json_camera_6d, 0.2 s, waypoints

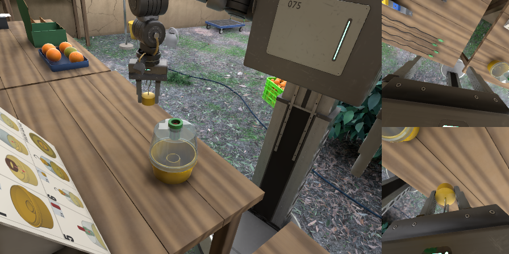R -135 -90 824, -9 83 55, -99 -4 -11, 42. L 238 68 262, -9 82 56, -74 -43 52, 110. Base. Camera 1340, 9 -83 -56
{"right": {"position": [-0.135, -0.090, 0.824], "rotation": [0.074, 0.559, -0.826, -0.993, -0.037, -0.114], "gripper": 0.042}, "left": {"position": [0.238, 0.068, 0.262], "rotation": [-0.671, 0.363, -0.647, -0.736, -0.433, 0.520], "gripper": 0.110}, "base": [0.000, 0.000, 0.000]}

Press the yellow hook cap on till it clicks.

{"right": {"position": [-0.112, -0.090, 0.774], "rotation": [0.075, 0.560, -0.825, -0.993, -0.034, -0.113], "gripper": 0.033}, "left": {"position": [0.238, 0.069, 0.261], "rotation": [-0.671, 0.363, -0.647, -0.736, -0.434, 0.520], "gripper": 0.110}, "base": [0.000, 0.000, 0.000]}
